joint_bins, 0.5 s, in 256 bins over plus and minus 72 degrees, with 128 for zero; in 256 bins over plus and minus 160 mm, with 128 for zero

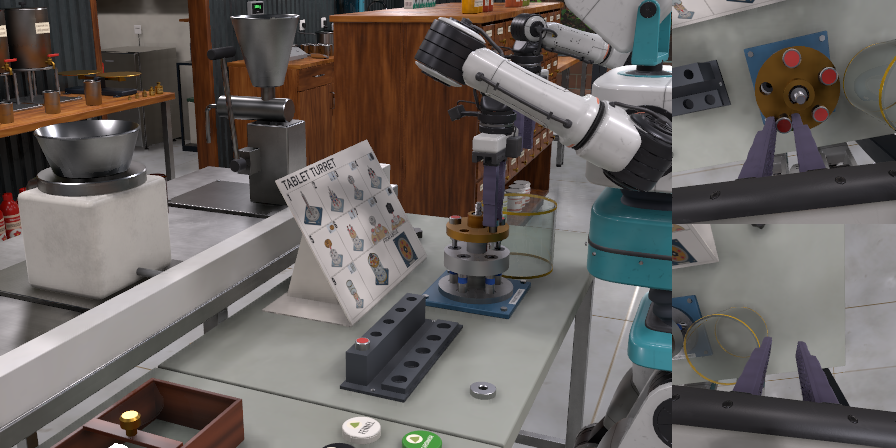R joints 119 73 -95 117 -72 106 -118, 360 -335 247, 0 0 -100, -26 -97 0, 35. L joints 119 17 -104 116 114 -74 90, 322 22 175, 0 0 -100, -4 -100 0, 23. Torso joints 342. Base. Camera -76 1468 614, 43 -85 -29, -89 -45 -2

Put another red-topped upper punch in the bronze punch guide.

128 128 128 128 128 128 128 70 126 127 126 129 125 130 129 68 128 128 128 128
